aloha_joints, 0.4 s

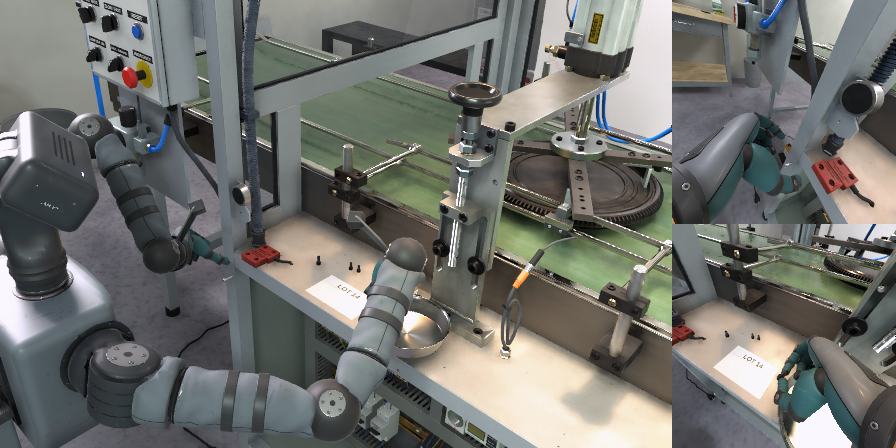R joints 76 51 -50 78 91 -74 20, 548 -199 72, -10 46 -88, 98 20 0, 0, tips 17 35 107, 19 55 108, 7 44 68, -10 41 60, -21 40 54. L joints 127 19 -128 133 -114 100 28, 442 148 36, 76 -6 -65, -11 -99 -4, 41, tips 15 -8 124, 15 -85 125, 6 -43 74, -10 -40 66, -22 -39 60. Torso joints 472. Camera -203 -817 795, 62 59 -52, 70 -71 2
[2.209, 0.333, -2.236, 2.324, -1.990, 1.747, 0.495, 0.43, 0.015, -0.008, 0.124, 0.015, -0.085, 0.125, 0.006, -0.043, 0.074, -0.010, -0.040, 0.066, -0.022, -0.039, 0.060, 1.332, 0.892, -0.879, 1.368, 1.590, -1.288, 0.355, 0.00, 0.017, 0.035, 0.107, 0.019, 0.055, 0.108, 0.007, 0.044, 0.068, -0.010, 0.041, 0.060, -0.021, 0.040, 0.054, 0.472]

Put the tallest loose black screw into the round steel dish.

[2.209, 0.334, -2.236, 2.324, -1.990, 1.747, 0.495, 0.43, 0.015, -0.008, 0.124, 0.015, -0.085, 0.125, 0.006, -0.044, 0.075, -0.010, -0.041, 0.066, -0.021, -0.039, 0.060, 1.298, 0.973, -0.862, 1.256, 1.679, -1.296, 0.164, 0.00, 0.018, 0.038, 0.105, 0.019, 0.052, 0.106, 0.007, 0.044, 0.068, -0.010, 0.042, 0.059, -0.021, 0.040, 0.054, 0.472]
